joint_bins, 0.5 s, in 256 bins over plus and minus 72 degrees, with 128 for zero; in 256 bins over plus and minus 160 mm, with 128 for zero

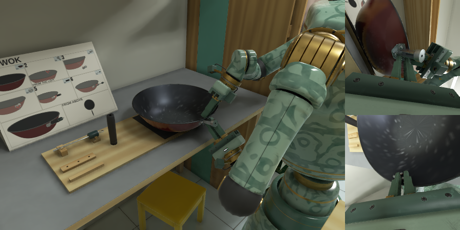R joints 58 1 -77 116 66 -114 -48, 363 134 99, 36 42 -84, 9 -91 -41, 9. L joints 20 40 -86 102 31 105 -21, 344 137 75, 81 -21 56, -59 -25 76, 8. Torso joints 287. Base. Camera 24 830 537, 49 -71 -50, -82 -57 1

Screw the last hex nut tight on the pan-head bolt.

128 128 128 128 128 128 128 15 138 128 114 129 128 139 173 53 128 128 128 128
